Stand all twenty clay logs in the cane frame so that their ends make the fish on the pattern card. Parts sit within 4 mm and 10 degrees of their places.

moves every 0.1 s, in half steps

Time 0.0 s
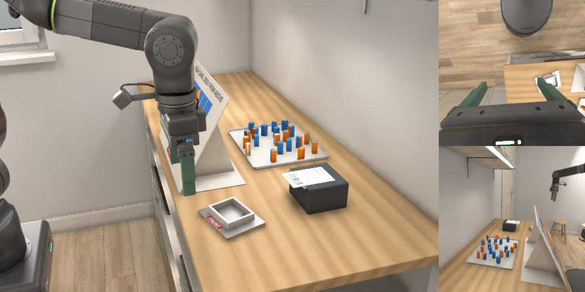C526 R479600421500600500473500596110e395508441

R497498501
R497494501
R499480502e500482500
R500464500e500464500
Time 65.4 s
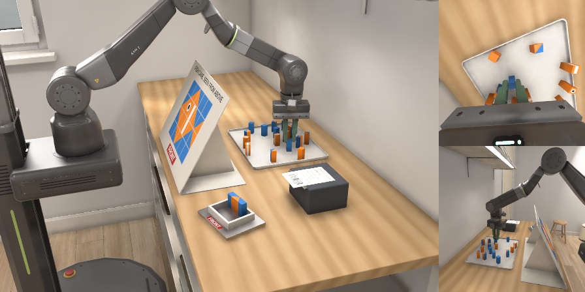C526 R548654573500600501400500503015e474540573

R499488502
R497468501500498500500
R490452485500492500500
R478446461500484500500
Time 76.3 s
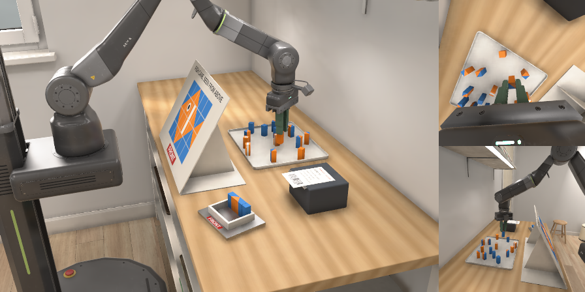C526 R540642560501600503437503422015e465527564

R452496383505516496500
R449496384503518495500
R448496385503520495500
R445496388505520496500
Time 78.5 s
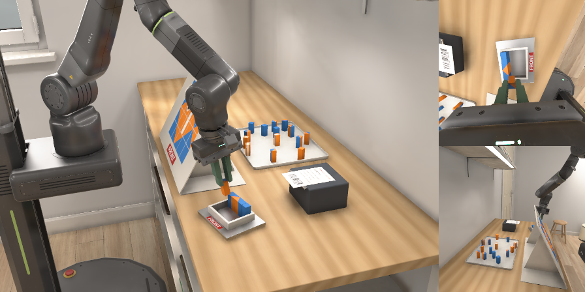C526 R497641487514599509416516448015e443513523

hold
hold
R497512501
R496528503
R498536504
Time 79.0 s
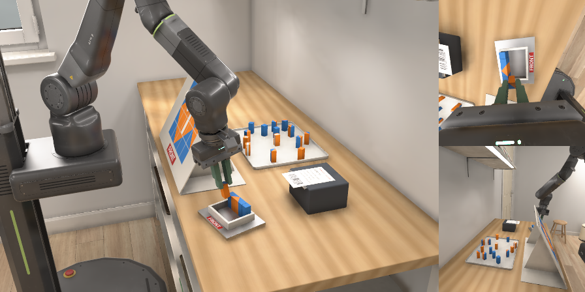C526 R497644487514599509416516448015e445514523

R500534504
R501532503
R500528504
R500516504
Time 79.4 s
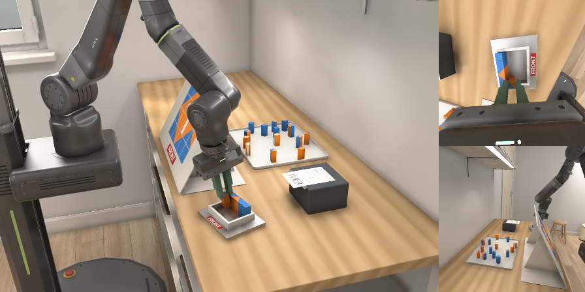C526 R497651487514599509416516448015e449518521

hold
hold
hold
R497500501
R497502501500500500516
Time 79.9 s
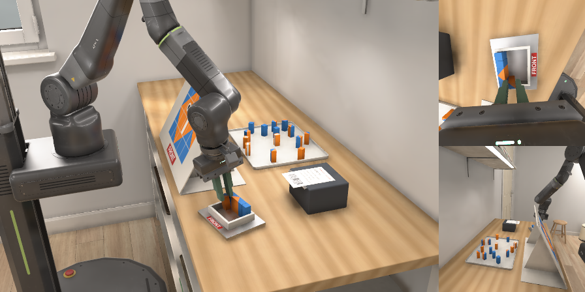C526 R497652488514599509416516448015e450519521

R497502501
hold
hold
hold
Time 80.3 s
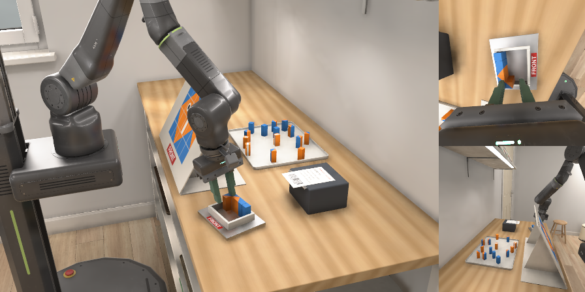C526 R497653488514599509416516448031e450519521

hold
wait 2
R501484503500498500500
R510470507500498500495
R541472529500496500500
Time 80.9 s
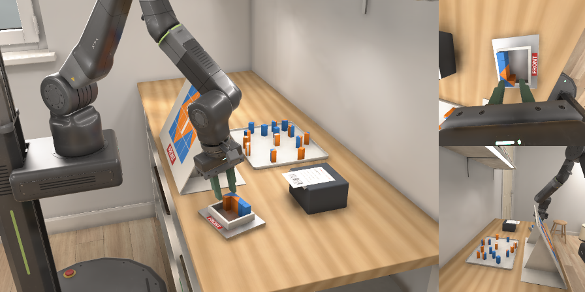C526 R498650488513599509417516447031e449518522

R572482553499492502500
R582490576498488504500
R576494591498484504500
R561496601496482503500
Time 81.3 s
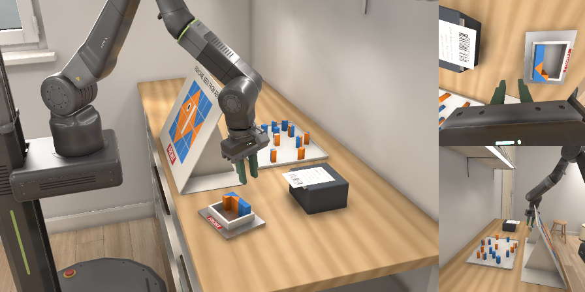C526 R514647503510599509421514440026e456520532

R547496610496480503500
R534494617496478503500
R525496618495478504500
R512498620495476504500
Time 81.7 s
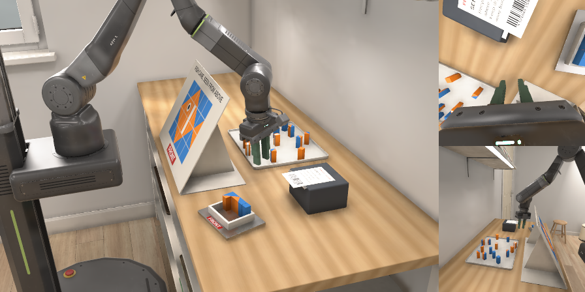C526 R523646528506600506431509428026e459520546

R502500622495476504500
R493498621496478503500
R487498620496478503500
R479500618496480503500
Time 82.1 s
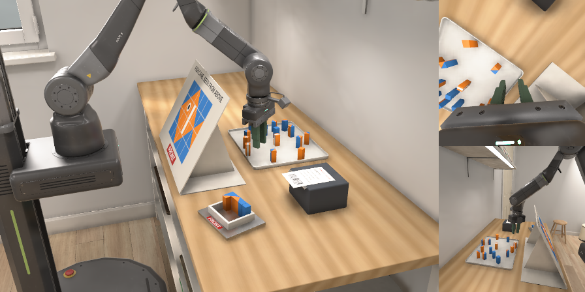C526 R522647554502600503445504417026e459520562

R474500615496482503500
R471500603496484503500
R472502585498486504500
R479502559499490502500
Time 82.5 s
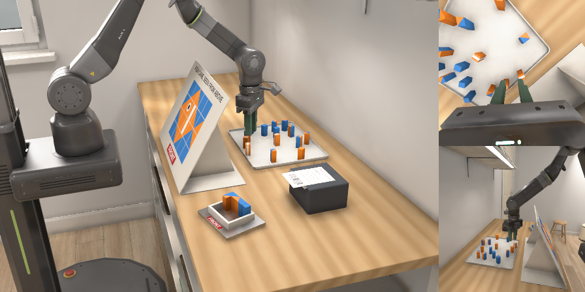C526 R517647577500600500456500410026e455519574

R487502536500494500500
R493500517
hold
hold
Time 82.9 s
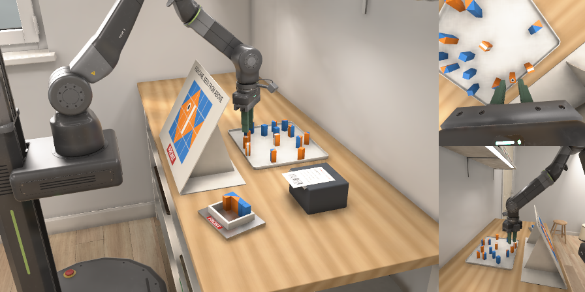C526 R515648582500600500458500409026e454519577

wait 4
R499498497
hold
hold
hold
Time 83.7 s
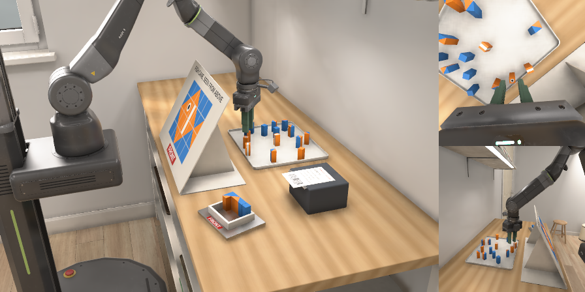C526 R515647581500600500458500409026e454519577

R496514500
R496530500500502500500
R498532499
R498522499
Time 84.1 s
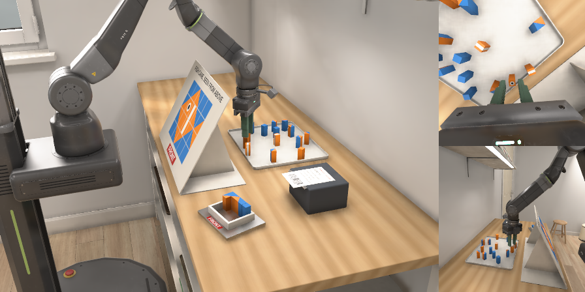C526 R515652581500600500457500410026e457522578

R496512498
R498504499
hold
R498500499500500500487
hold
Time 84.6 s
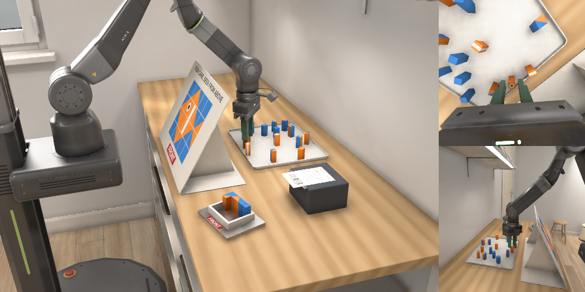C526 R515654581500600500457500410026e458523578

hold
hold
hold
hold
R499498502500500500497
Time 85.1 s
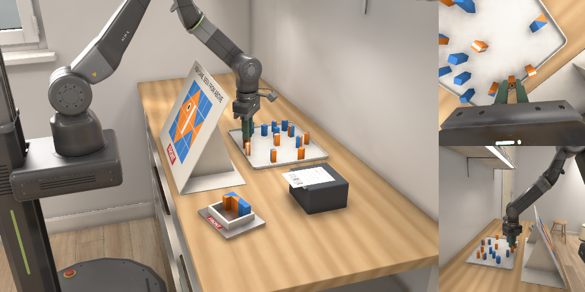C526 R515654581500600500457500410015e458523578

hold
R498498499
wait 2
R498478499
R500458496
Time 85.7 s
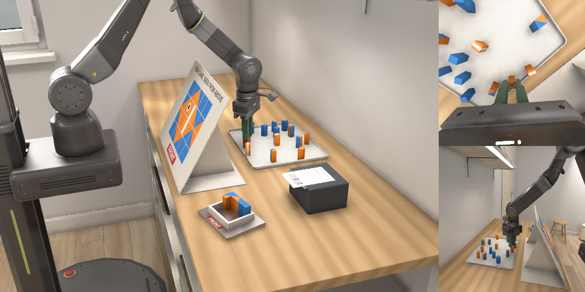C526 R515653581499600500457500410015e457522578

R506446472501504498500
R514448441503508499500
R520462409504512497500
R524478385504516497500
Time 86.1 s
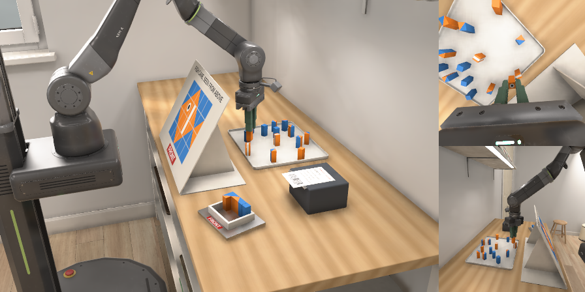C526 R518643570501600502452502412015e454517570

R520488375505518498500
R516492374506520497500
R507494374505520496500
R498496374505522496500
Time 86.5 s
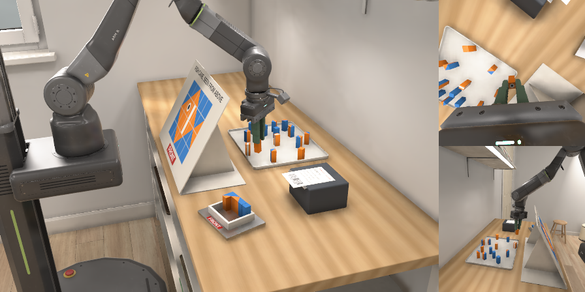C526 R522641542503600506440507420015e456517554

R489496373505524496500
R481498376504524493500
R470500379504522493500
R458500381503522495500
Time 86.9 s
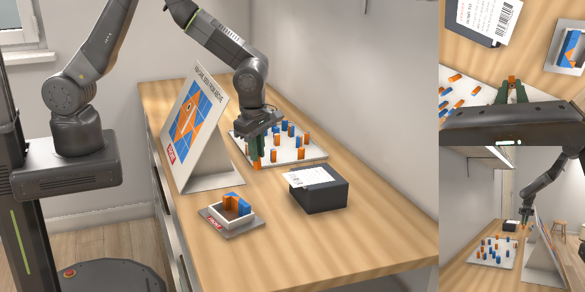C526 R518641515509599509428513432015e454517539

R446500386503520495500
R439500394503518495500
R436498408502516496500
R440498426502514496500
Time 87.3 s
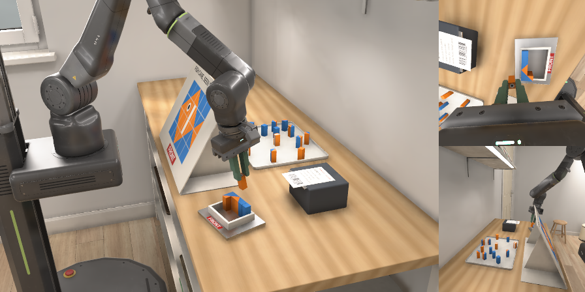C526 R508641494514599510420517442015e448515526

R453498449501510498500
R469498469500506500500
R484498487
hold
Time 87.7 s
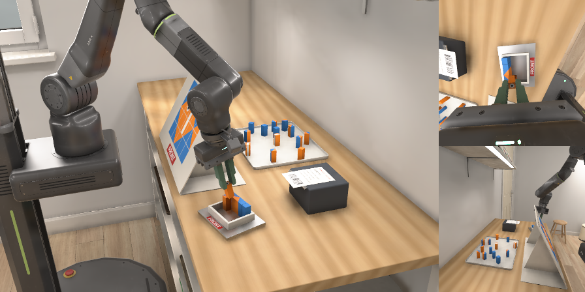C526 R499641483515598511417519448015e444515521

hold
R499498502
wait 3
R498498504
hold
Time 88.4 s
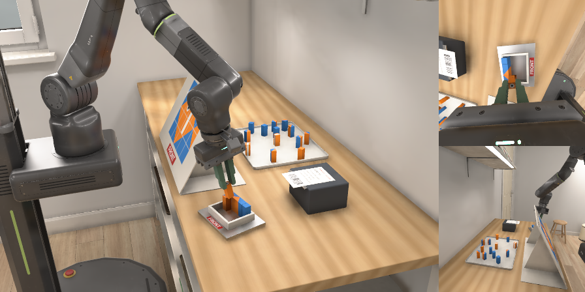C526 R499641484515598510417518448015e444515521

hold
hold
R497514501
R497528501500502500500
R499534502
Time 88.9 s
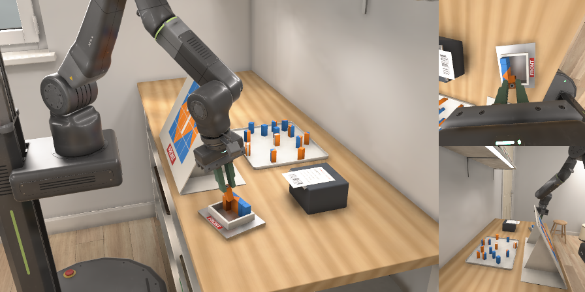C526 R499644484515598510416518448015e446516520

R499532502
R497532505
R499528506
R500516504
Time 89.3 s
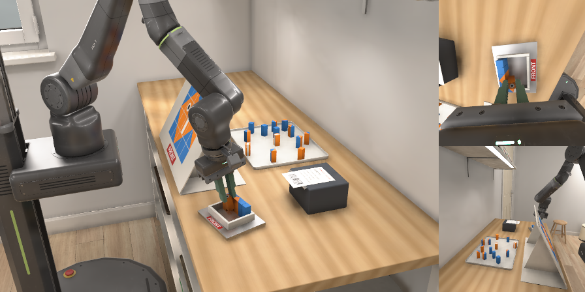C526 R499651484515598510416518449015e450520518

R498504504
hold
hold
R497500501
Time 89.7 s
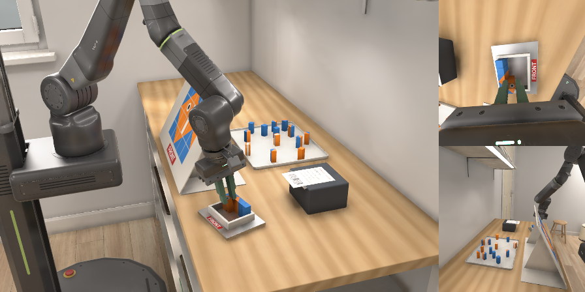C526 R499652484515598510416518449015e450520518

R497502501500500500516
R497502501
R497500501
hold
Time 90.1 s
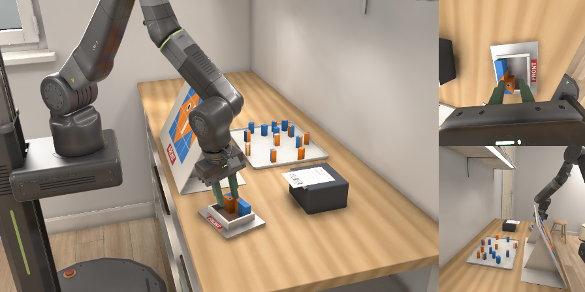C526 R499653484515598510416518449031e451520518

hold
hold
R501482503
R510466510500500500495
R535460535499506502500
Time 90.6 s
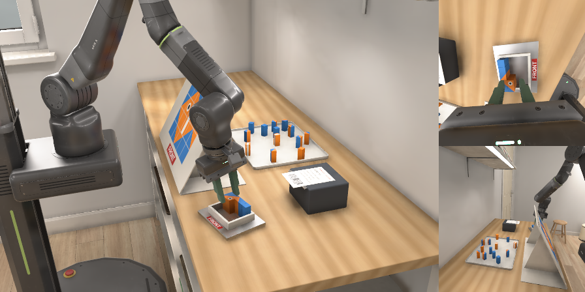C526 R500649485515598510416518449031e449519520

R561466563498512504500
R572472585497522505500
R568478596496530507500
R556486606495536509500
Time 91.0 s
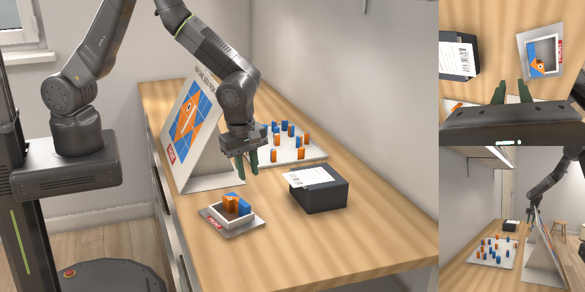C526 R514643502512599506408513462026e453517532

R545494611497542510500
R530502616499544511500
R519508620499542511500
R507512622500536509500
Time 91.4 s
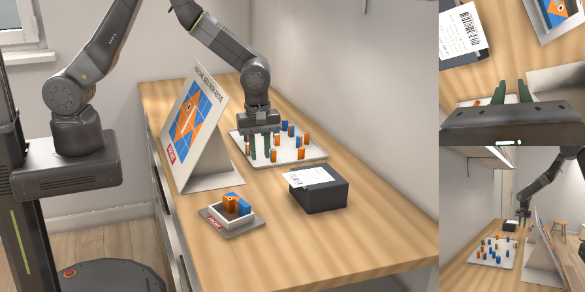C526 R521643523506600501401506488026e458519548

R495512622501530507500
R483512623502522505500
R476512619501512503500
R472508606
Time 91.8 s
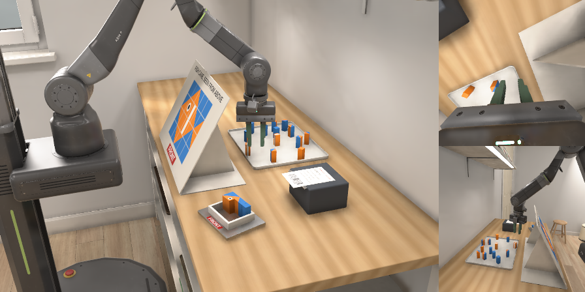C526 R519647553501600500400501509026e458519562

R471504587
R478502561
R486500538
R492498519
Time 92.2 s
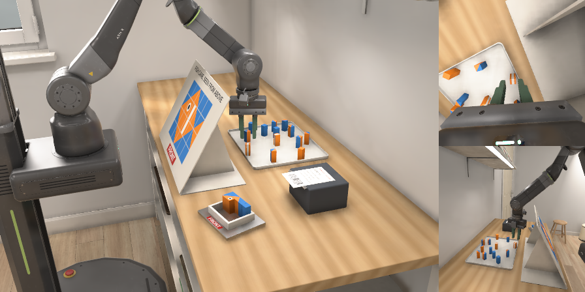C526 R515648568501600500400501509026e455518570

R497498505
hold
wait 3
R498500499
hold
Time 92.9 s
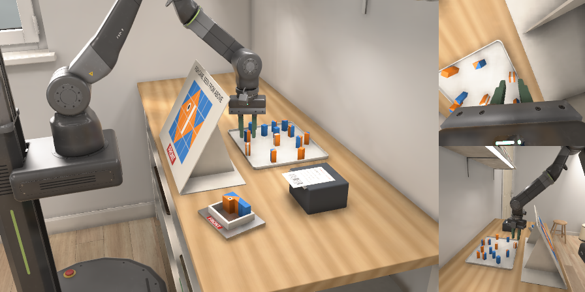C526 R515648568500600501400500509026e455518570

hold
R498498499
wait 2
R498514499500502500500
R496528498500504500500
R498530499
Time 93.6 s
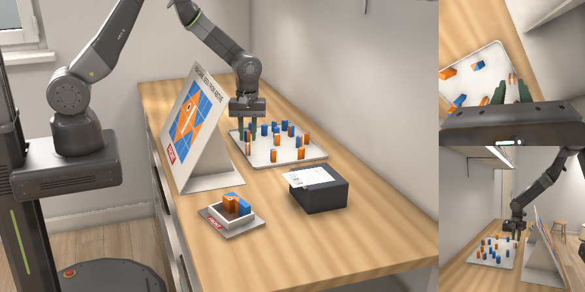C526 R515651568500600501401500510026e457520570

R498522499500502500500
R498514499
hold
hold
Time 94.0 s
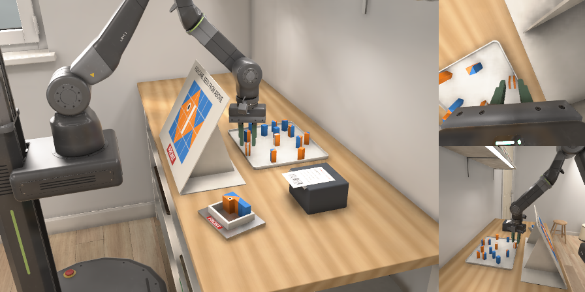C526 R515654568500600501401500511026e459522571

R498498499500500500487
hold
hold
hold
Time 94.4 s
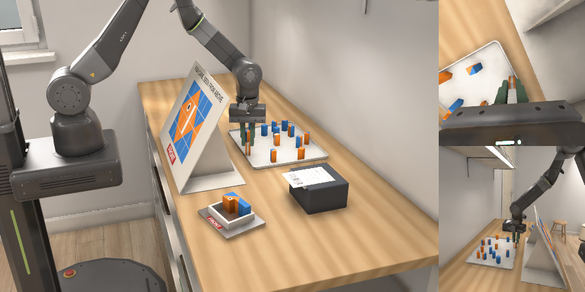C526 R515654568500600501401500511015e459522571

hold
hold
R497478501500500500497
R500458496
R505446471
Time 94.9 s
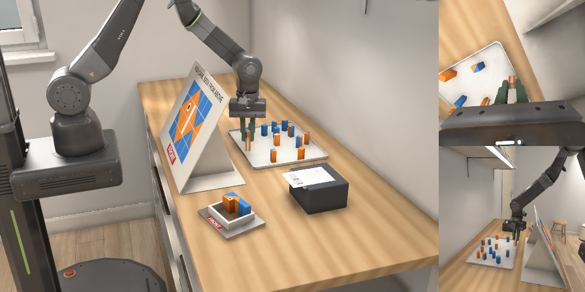C526 R515649567500600500401500511015e456519570

R510446439500502500500
R513462405501510503500
R512480381500520504500
R508492372502532505500
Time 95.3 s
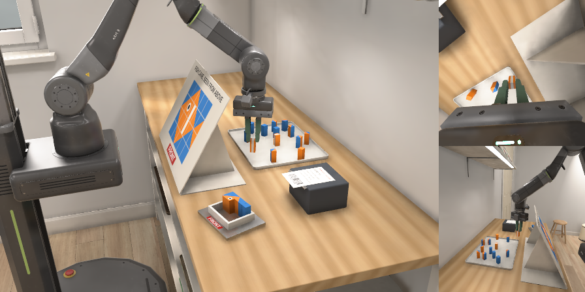C526 R518642545498600501402498522015e455517559

R501494373502542508500
R494494374502550508500
R486494374504554509500
R479494375506554510500
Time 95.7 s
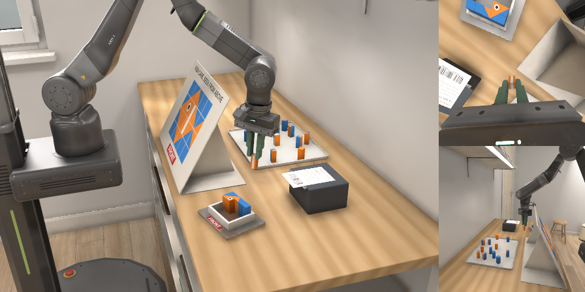C526 R516641517493599507418490556015e458519543

R471494377506554510500
R462494381505548507500
R456496385504542505500
R452500399504532505500
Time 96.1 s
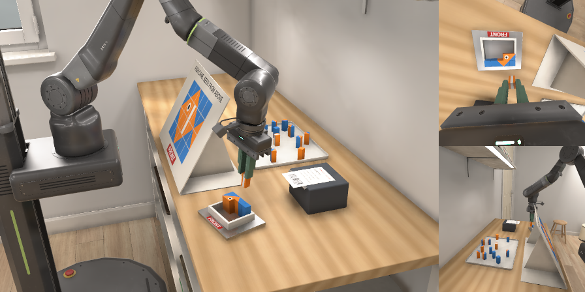C526 R508640491491599514443483580015e456522526

R455502416503520504500
R466502441
R476502464
R486500483
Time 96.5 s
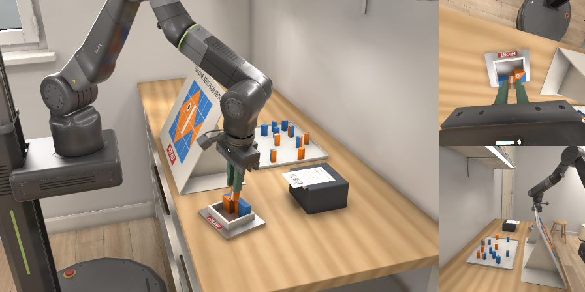C526 R502641480491598516447482583015e454523518

hold
hold
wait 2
R497500501500502500500
R496498503
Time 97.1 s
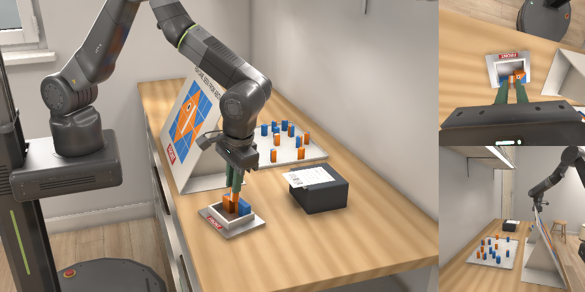C526 R502641479491598516448482584015e454523517

R498498504
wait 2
R497498501
R497500501
R496512503
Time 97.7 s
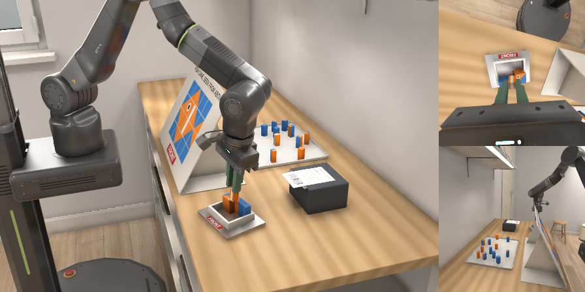C526 R502641480491598516448482584015e454523517

R496526503
R496534503
R499534502
R498532504
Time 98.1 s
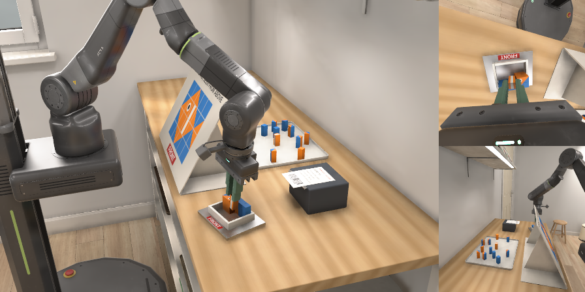C526 R502648480491598516448482583015e457527516

R499528506
R499514506
R498504504
hold
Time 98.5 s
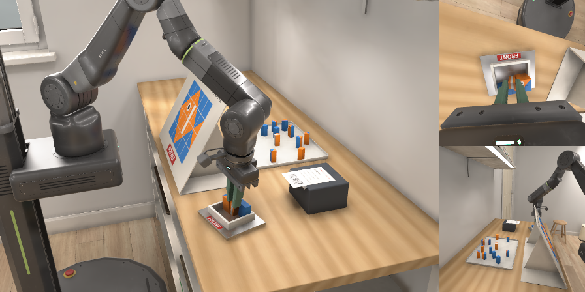C526 R502652481491598516448482584015e458529516

hold
R497500501
R498502499500500500516
hold
hold
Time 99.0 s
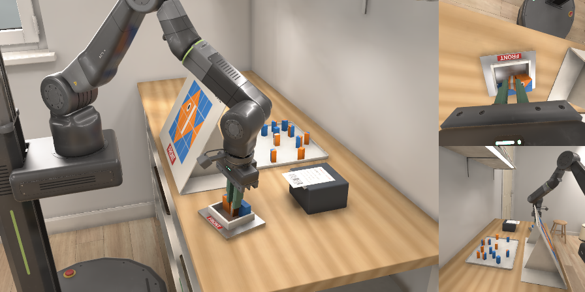C526 R502653480491598516448482583015e459529515

hold
hold
hold
hold
hold
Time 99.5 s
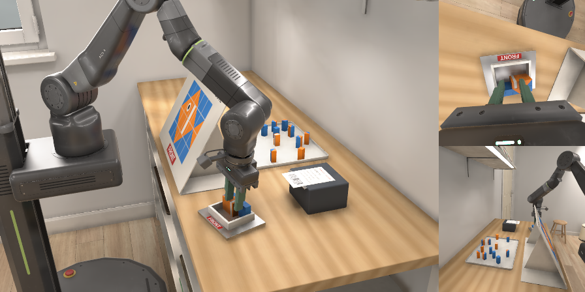C526 R502653480491598516448482583031e459529515

R502482505
R508468514500500500495
R531464544
R552470576
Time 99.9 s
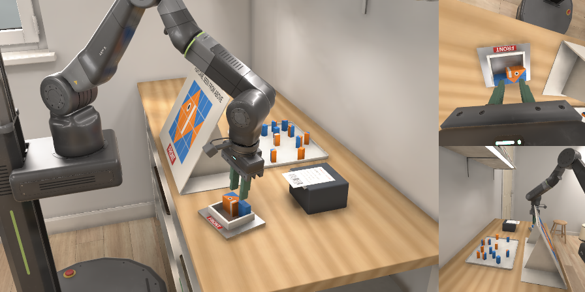C526 R507647487491598516448482584031e458527519

R558470598
R556470606
R553470608501500498500
R549472611
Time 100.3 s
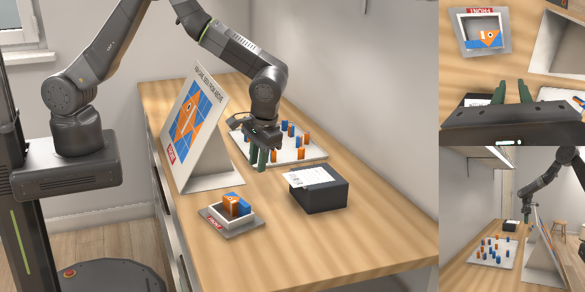C526 R518642507491598515448482584026e461524532

R546476612
R545480613
R543482614497502496500
R542484616496502495500
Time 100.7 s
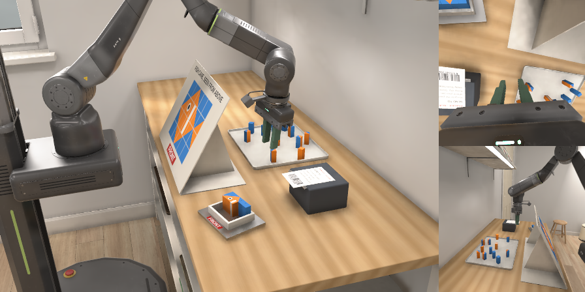C526 R529637534492599514448484584026e462523546

R539490617493504496500
R540496615493506496500
R540500615492506493500
R537504616492504493500
